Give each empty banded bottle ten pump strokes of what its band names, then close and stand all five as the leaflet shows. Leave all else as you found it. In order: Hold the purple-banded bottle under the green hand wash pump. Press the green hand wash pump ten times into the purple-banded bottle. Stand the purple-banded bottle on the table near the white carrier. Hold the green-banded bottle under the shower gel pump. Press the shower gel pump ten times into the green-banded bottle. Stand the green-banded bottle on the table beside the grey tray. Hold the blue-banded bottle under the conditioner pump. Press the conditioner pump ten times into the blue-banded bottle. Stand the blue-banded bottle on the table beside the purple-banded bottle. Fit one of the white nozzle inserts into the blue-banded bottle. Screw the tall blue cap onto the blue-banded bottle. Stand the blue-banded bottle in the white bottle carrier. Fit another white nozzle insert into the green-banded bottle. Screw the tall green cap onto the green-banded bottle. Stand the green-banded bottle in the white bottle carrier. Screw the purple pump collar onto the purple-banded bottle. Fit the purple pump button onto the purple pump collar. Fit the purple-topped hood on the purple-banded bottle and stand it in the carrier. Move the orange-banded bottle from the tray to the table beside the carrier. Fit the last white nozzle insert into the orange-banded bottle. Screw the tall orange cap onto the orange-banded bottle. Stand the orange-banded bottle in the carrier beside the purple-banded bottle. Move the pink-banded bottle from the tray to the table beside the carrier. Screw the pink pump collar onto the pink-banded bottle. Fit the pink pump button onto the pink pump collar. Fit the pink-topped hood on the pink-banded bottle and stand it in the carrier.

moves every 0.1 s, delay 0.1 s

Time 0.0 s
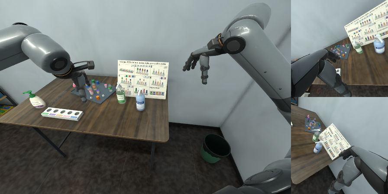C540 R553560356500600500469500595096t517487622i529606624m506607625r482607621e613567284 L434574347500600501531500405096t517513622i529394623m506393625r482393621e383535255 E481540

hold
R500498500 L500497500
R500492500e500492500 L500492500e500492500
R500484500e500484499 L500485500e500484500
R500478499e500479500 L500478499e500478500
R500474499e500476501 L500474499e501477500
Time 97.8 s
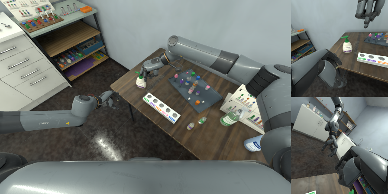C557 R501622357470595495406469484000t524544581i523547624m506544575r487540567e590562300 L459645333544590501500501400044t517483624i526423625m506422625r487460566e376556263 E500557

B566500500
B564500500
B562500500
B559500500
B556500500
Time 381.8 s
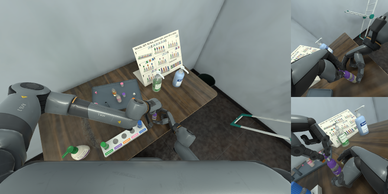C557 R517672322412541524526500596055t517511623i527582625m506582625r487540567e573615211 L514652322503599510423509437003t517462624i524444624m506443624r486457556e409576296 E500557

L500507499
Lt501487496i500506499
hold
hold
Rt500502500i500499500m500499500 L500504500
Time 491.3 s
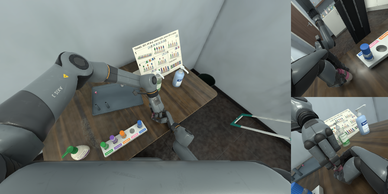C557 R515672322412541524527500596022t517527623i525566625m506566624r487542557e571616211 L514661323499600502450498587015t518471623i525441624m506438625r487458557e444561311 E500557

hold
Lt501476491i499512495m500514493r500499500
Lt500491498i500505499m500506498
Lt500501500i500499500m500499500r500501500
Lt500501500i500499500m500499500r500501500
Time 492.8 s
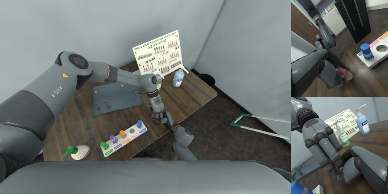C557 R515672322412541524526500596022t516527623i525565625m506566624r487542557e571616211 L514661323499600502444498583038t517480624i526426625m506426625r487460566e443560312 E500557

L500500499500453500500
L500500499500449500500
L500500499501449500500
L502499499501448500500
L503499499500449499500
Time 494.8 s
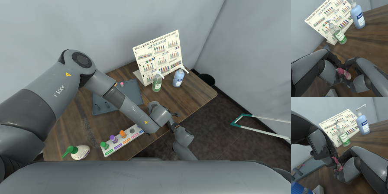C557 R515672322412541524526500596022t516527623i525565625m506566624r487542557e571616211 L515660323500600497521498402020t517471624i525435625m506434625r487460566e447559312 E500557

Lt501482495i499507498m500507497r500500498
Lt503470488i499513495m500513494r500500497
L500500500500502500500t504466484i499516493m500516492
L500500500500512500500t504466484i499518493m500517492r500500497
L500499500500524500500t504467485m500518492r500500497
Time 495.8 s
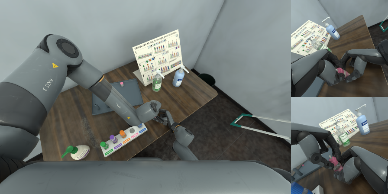C557 R515671322412541524527500596022t516528623i525566625m506566624r487542557e572616211 L515660323498600498450498413015t517469623i525438624m506436624r487459559e440548313 E500557

L498500501499552499500
L498500501499553500500
L497500501500552500500r500499499
L498500501499552499500
L499500502499552500500
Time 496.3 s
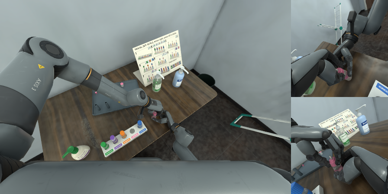C557 R515673322412541524527500596022t516527623i525565625m506566624r487542557e571616212 L514661323497600501400497494015t517468623i525438624m506436624r487458557e430551312 E500557

L499500502499551500500
L500500502499551500500
L501500502499544500500
L501499502499533500500t503473489i499513495m500515493
L501499501500519500500t501489497i500505499m500506498
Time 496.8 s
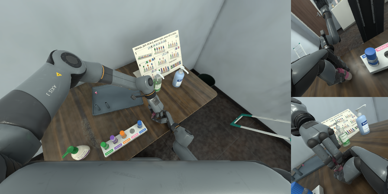C557 R515673322412541524527500596022t516527623i525565625m506566624r487542557e571616212 L513662323499600502436497577015t517468623i525438624m506435625r486458557e441560312 E500557

L501500501500507500500t500501500i500499500m500499500
Lt500501500
L500500500t499502500i500499500m500499500
Lt499502500i500499500m500498500
Lt499506500i500496500m500495500r500500501
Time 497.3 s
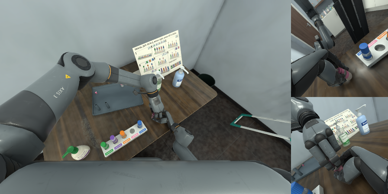C557 R515673322412541524527500596022t516527623i525565625m506566624r487542557e571616212 L514662323499600502451498587020t518471623i525435625m506433625r486458557e446561312 E500557

Lt500510500i501490500m500491500r500501505
Lt500508500i501490500m500494500r500501505
Lt500504500i500495500m500498500r500501505
L500500500500499500500i500500499r500501505
L500500499500489500500i500502500r500501504
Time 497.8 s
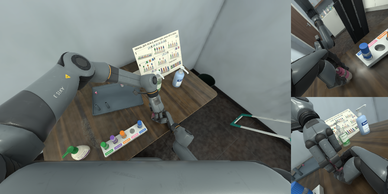C557 R515673322412541524526500596022t516527623i525565625m506566624r487542557e571616212 L514662323499600502450498587038t517480623i526425625m506425625r487459562e446561311 E500557

L500500499500476500500
L500500499501463500500r500500501
L500500499501453500500r500500501
L500500499500449500500
L501500499500449499500
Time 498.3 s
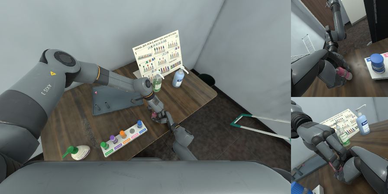C557 R515673322412541524526500596022t516527623i525565625m506566624r487542557e571616211 L514662323497600502413497549037t517480623i526427625m506426625r487460566e434558311 E500557

L501500500501448499500
L501499500501449499500
L500499502501456500500
L500501501500467501500m500499500
L500502500500482501500
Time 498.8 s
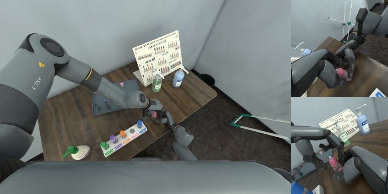C557 R515673322412541524526500596022t516527623i525565625m506566624r487542557e571616212 L514661323498600499409498459037t517480623i526427625m506427625r487460567e433548313 E500557

L499501500501494500500m500499500
L499501500501499500500
hold
Lm500499500
Lm500498500
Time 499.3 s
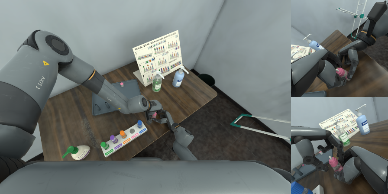C557 R515673322412541524526500596022t516527623i525565625m506566624r487542557e571616212 L514662323498600499417498444037t517480623i526427625m506427624r487460567e435547313 E500557

L500500500
hold
hold
hold
hold
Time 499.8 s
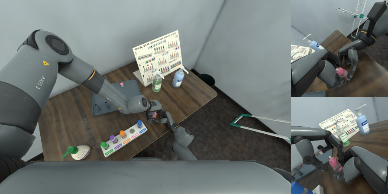C557 R515673322412541524526500596022t516527623i525565625m506566624r487542557e571616212 L514661323498600499417498445037t517480623i526427625m506426624r487460567e435547313 E500557

hold
Lm500499501
hold
Li500501500
Rt507545477i498475490m500476489 L500499500t500499500m500500501
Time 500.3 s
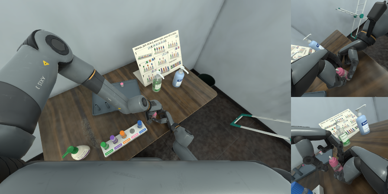C557 R515673322412541524526500596022t516527623i525565625m506566624r487542557e571616212 L514661323498600499417498445037t517480623i526427625m506427625r487460567e435547313 E500557

Rt508547475i498473489m500475488 L501498500t501487498i499507499m500506499r500500499
Rm500474488 Lt500497500i500503500m500503500r500500501
Rt508548474 Lt500497500i500505500m500506500r500500501
Lt500499501i500504500m500505500
Li500505500m500505500
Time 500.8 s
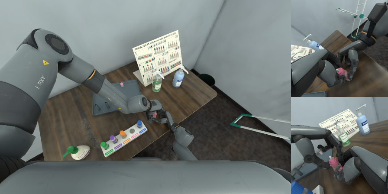C557 R515672322412541524526500596021t516527623i525565625m506565625r487542557e571616212 L514661323498600499417497445027t517475623i525432625m506431625r487460567e435546313 E500557

Lt500497500i500505500m500505500r500500499
Lt500496500i500505500m500505500
Lt500498500i500501500m500501500
Lt502479494i499510497m500509496r500500498
Lt504462483i499518493m500517491r500500497
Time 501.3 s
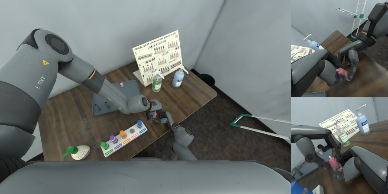C557 R515672322412541524526500596021t516527623i525565625m506565625r487542557e571616212 L514661323498600499417498445020t517473624i525437625m506437625r487460566e435546313 E500557

Lt506454474i498524489m500523487r500500497
Lt506456475r500500497
Lt507456475i498526488m500525487r500500497
L500499500500505500500r500500497
L500499500500513500500r500500497
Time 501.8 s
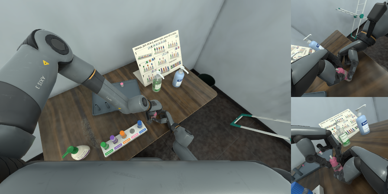C557 R515672322412541524527500596021t517528623i525565625m506565625r487542557e571616211 L514661323498600499417498445015t516469623i525437625m506437625r487460562e435546313 E500557

L500499500499522500500
L500499500499529500500m500525486r500499497
L499499501500532500500
L499499501500533500500
L499499501499529500500r500499499
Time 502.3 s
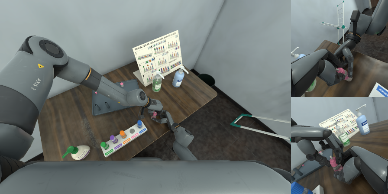C557 R515672322412541524527500596021t517527623i525565625m506565625r487542557e571616211 L514661323497600500401497485015t516469623i525437625m506437625r487459558e430551312 E500557

L500499500499523500500
L500499500500516500500
hold
hold
hold
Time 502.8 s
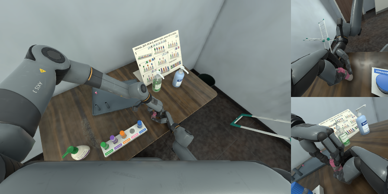C557 R514672322412541525527500596021t518527624i525564625m506564625r487542557e570616211 L514661323497600501402497521015t519468623i525437625m506438625r487458557e429555311 E500557

hold
hold
hold
L500498499
hold
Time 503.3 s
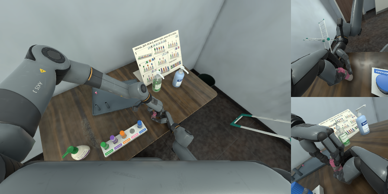C557 R515672322412541525527500596021t518527624i525564625m506564625r487542557e570616211 L514661323497600501402497521015t519468623i525437625m506438625r487458557e429555311 E500557

hold
hold
hold
Rt505548474m500476487r500501499 L500499500500507500500
L500499500500513500500
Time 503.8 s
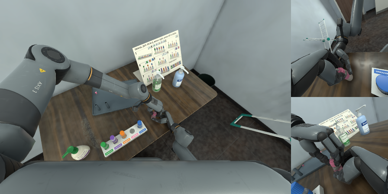C557 R515672322412541525527500596021t518527624i525564625m506564625r487542557e570616211 L514661323497600501402497521015t519468623i525437625m506438625r487458557e429555311 E500557

L500499500500519500500
L500499500500523500500t503457475r500499500
L500498500499520500500
L500498500499515500500
L499499500500509500500
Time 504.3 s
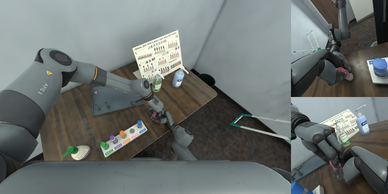C557 R514672322412541525527500596021t517526624i525564624m506564624r486543556e570616211 L514661323498600502414498551014t521468623i525436625m506438625r486457557e434558311 E500557

Lt500458476i498528487
hold
Ri498476490m500478489
hold
hold
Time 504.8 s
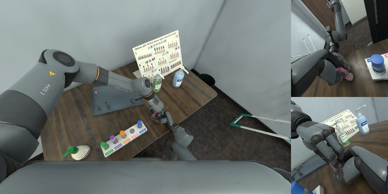C557 R514672322412541525527500596021t517526624i525563624m506564624r486543556e570616211 L514661323498600502418498557014t521468623i525436625m506438625r486457557e435559311 E500557

hold
Lt498458477
hold
hold
hold
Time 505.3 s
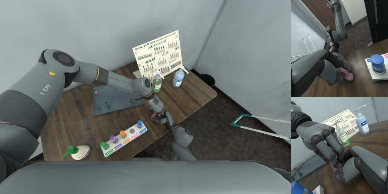C557 R514672322412541525527500596021t517526624i525563624m506564624r486543556e570616211 L514661323498600502418498557014t521468623i525436625m506438625r486457557e435559311 E500557

Lt499465483i498523491m500520489
Lt498486496i499509498m500508497
Lt500501500i500499500m500499500
hold
L500499500t499501500i500499500m500498500
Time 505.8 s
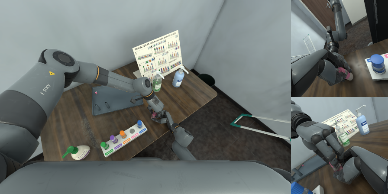C557 R514673322412541525527500596021t517526624i525563624m506564624r486543556e570616211 L514661323498600502418498557017t522469623i525434625m506438625r486457557e435559311 E500557

Lt499501499i500499499m500498499
Lt499505499i500496499m500495499r500500501
Lt497511500i501490499m500489499r500501505
Lt497509501m500489500
Lt497505501i500497500m500495500r500501505
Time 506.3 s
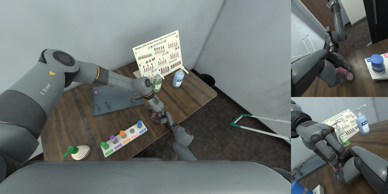C557 R515672322412541524527500596021t516527624i525563625m506564624r486543556e571616211 L514661323498600502419498558030t520476623i526428624m506430624r487457558e435558312 E500557

Rt504541482i498480493m500481492 L500499500t498497500i500502500m500503500r500502506
Rt501517496i499492498m500492498 L500492500t499493500i499509500m500510500
Rt500499500i500501500m500500499 L500484501t499494500i499510500m500510500
Rt500499500m500501500 L500475501500498500500i500504500m500505500
Rt500499499i500502499m500502499 L499471500500495500500t500497500i500504500m500503500
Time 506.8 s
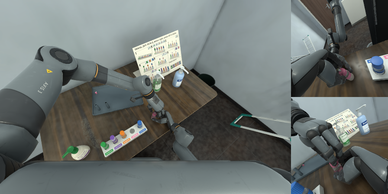C557 R515672322412541524526500596024t516525624i525564625m506565624r486543556e571616211 L514657323498600502419497558026t517475623i525432624m506433625r487460566e434556312 E500557

Rt500499500i500502500m500502500 L493479503500492500500i500501500
Rt500496499i500505500m500505500r500499501 L484492507500488499500t502483495i499509498m500509497r500500498
Rt500491499i501510500m500510500r500499505 L468502514500482498500t500499500i500501500m500501500r500500501
Rt500489500i501514500m500514501r500499505 L454507521500475498500t501487496i499507498m500506497r500500499
Rt500491500m500511500r500499505 L444509524500470498500t499507502i500497501m500496501r500500501
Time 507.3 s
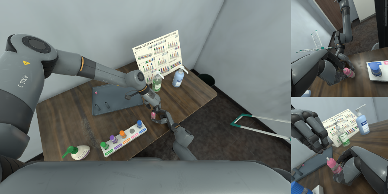C557 R514673322412541524526500596036t516519623i526571625m506572624r487542558e570616212 L506649327499600502408498540009t518464621i525438624m506440623r487460566e422548310 E500557

Rm500505500r500499505 L441510525500468498500
Rt500499500r500499505 L440510526501468498500m500495502
Rr500499504 L441510526501468498500
L441510527501467498500
L441510527502467499500
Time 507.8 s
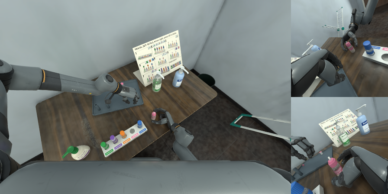C557 R515673322412541524526500596054t516511623i527582625m506582624r487541566e571616212 L475654342502600503402502480019t517471623i525436624m506436624r487460567e397551296 E500557

L440510526502467499500
L440510527502467499500
L441510527503467500500
L442509527503468500500
L442509527503468500500
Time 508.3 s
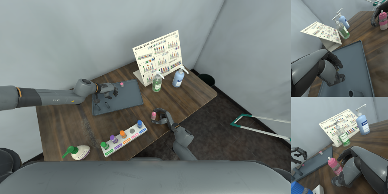C557 R515673322412541524526500596054t516511623i527582625m506582624r487540567e571616212 L441660357501600507433506426019t517471623i525436624m506435624r487460567e385557281 E500557

L442510528503467500500
L445509526503469500500e501512498
L450508524502471500500e504509504
L465506519502479500500e505508505
L479504512501487501500e505506505
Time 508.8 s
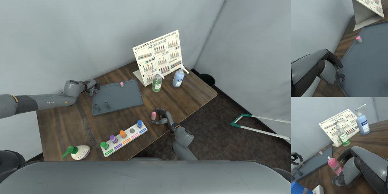C557 R515672322412541524527500596054t516511623i527582625m506582624r487540567e571616211 L409664371497599510487509401019t517471623i525436624m506435624r487460567e384563277 E500557

L490501506501494501500e502503501
hold
hold
hold
hold
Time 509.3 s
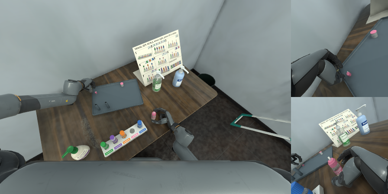C557 R515672322412541524526500596054t516511623i527582625m506582624r487540567e571616211 L403665375495599511499510401019t517471623i525436624m506435624r487460567e385565278 E500557

hold
hold
hold
hold
L500501500
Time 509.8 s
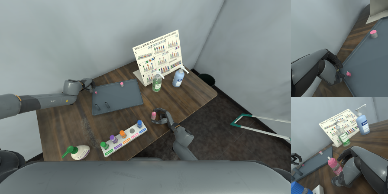C557 R515672322412541524526500596054t516511623i527582625m506582624r487540567e571616211 L403665375495599511498511401019t517471623i525436624m506435624r487460567e385565278 E500557

L500501500500499500500
hold
L501500500500500500500
hold
hold
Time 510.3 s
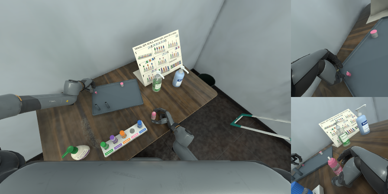C557 R515672322412541524526500596054t516511623i527582625m506582624r487540567e571616211 L403665375495599511499510401019t517471623i525436624m506435624r487460567e385565278 E500557

hold
hold
L502505501500496500500
L505511501500492500500
L507517499500490500500
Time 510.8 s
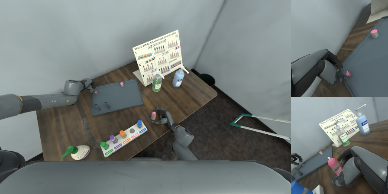C557 R515672322412541524526500596054t516511623i527582625m506582624r487540567e571616211 L404666375495599510501511401019t517471623i525436624m506435624r487460567e385566279 E500557

L506519500500489500500
L503516500500492500500
L501511500
L500505500
hold
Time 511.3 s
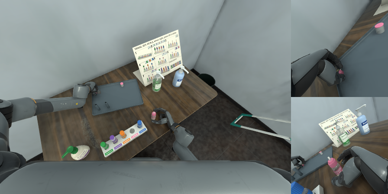C557 R515672322412541524526500596054t516511623i527582625m506582624r487540567e571616211 L406674375494599509516510402019t517471623i525436624m506435624r487460567e389573280 E500557

Lt500498500i500502500m500502500
Lt500496500i500504500m500505500
Li500505500
Lt500496500i500505500m500505500
Lt500496500i500505500m500505500
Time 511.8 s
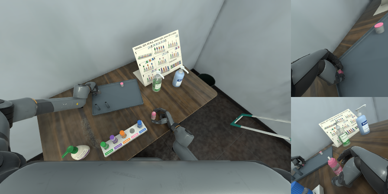C557 R515672322412541524526500596054t516511623i527582625m506582624r487540567e571616212 L406674375494599509516510402013t516468623i525439625m506439624r487460567e389573281 E500557

Lt500496500i500505500m500505500
Lt501498500i500505500m500502500
Lt501501500i499505500m500499500
Lt501495498i500501499m500503498
Lt501489497i500502498m500506497r500500497
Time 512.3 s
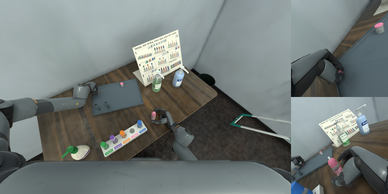C557 R515672322412541524526500596054t516511623i527582625m506582624r487540567e571616212 L406674375493599509516510402006t516467624i524446625m506443625r487460567e389573281 E500557

Lt501485496i500504498m500507497
Lt501487496r500500497
Li500505498m500507497r500500497
Lt501489497r500500497
Lr500500497
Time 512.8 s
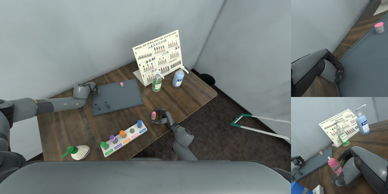C557 R515672322412541524526500596054t516511623i527582625m506582624r487540567e571616211 L406675375493599509516510402002t517464623i524446624m506443625r487460563e389573281 E500557

Lt500491497m500507497
Lt500496499i500502500m500503499r500499500
Lt500500499i500499500m500499500r500500502
Lt500501500i500499500
Lt500502500i500498500m500498500
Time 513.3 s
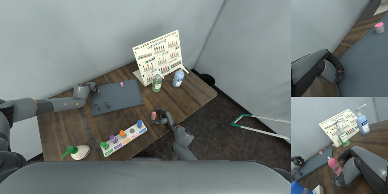C557 R515672322412541524526500596054t516511623i527582625m506582624r487540567e571616211 L406674375493599510516510402004t517464623i524446624m506442625r487459561e389573281 E500557

Lt500502500i500498500m500498500
Lt500504500i500497500m500497500
Lt500505500i500497499
Li500497500m500498500
Lt500505501i500499500
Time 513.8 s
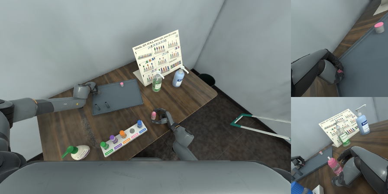C557 R515672322412541524526500596054t516511623i527582625m506582624r487540567e571616211 L406675375494599509516510402009t517466622i524442624m506439625r487460562e389573280 E500557

hold
L499501499t500504501
L499501497i500499501m500502500r500500504
Lt500499501i500503501m500506500r500500505
L499501499t500498501
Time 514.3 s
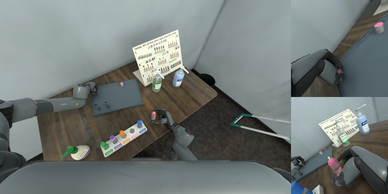C557 R515672322412541524526500596054t516511623i527582625m506582624r487540567e571616211 L406675374494599509516510402012t517468623i525441624m506438625r487460563e389573280 E500557

Lt500498501i499506500m500506500
L499502500t499496500i499506499m500506499
Lt500499499i500502499m500501499
Lt500493498i500502499m500502498r500500499
Lt501488496i500504498m500504497r500500497
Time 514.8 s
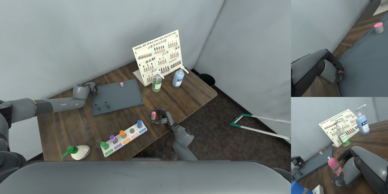C557 R515672322412541524526500596054t516511623i527582625m506582624r487540567e571616212 L406674374494599509516510402005t517467624i524446625m506445625r487460567e389573280 E500557

Lt501487496i500506498m500506497
Lr500500497
Li499506498r500500497
Lr500500497
Lr500500497
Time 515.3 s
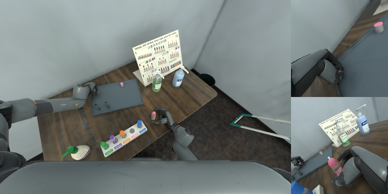C557 R515672322412541524526500596054t516511623i527582625m506582624r487540567e571616212 L405675374494599509516510402003t517465623i524446625m506445624r487460563e389573280 E500557

hold
Lr500499497
hold
hold
Lr500499498
